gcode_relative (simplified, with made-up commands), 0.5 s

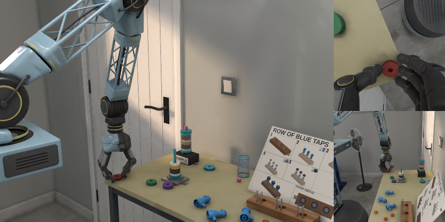R 525 201 754, -1 0 -100, -94 34 1, 34, tips 0 -27 175, 30 25 177, 0 30 178, -30 25 177. Camera -224 -1079 1387, 60 76 -25, 78 -62 -2

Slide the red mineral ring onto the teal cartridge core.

G91 G1 X9.6 Y-8.8 Z41.2 A0.1 B0.3 C-8.2 S18.4
M100 (thumb) 0.0 0.9 0.1
M100 (index) 0.0 -1.4 0.0
M100 (middle) 0.0 -2.7 0.0
M100 (ring) 0.0 -2.4 -0.1
